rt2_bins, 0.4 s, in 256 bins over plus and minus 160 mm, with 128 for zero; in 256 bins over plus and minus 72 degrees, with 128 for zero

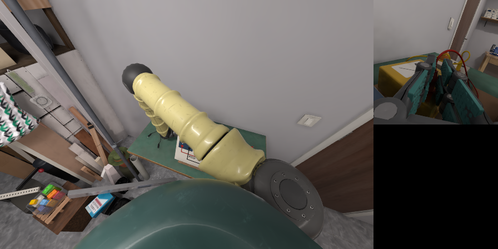R 542 -419 102, -47 -88 -1, -88 47 0, 12. Base. Head -34 49. Camera 114 -42 816, 55 -37 -75, -55 -83 0

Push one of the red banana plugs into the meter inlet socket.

0 127 128 131 128 128 128 255 128 128 128 128 128
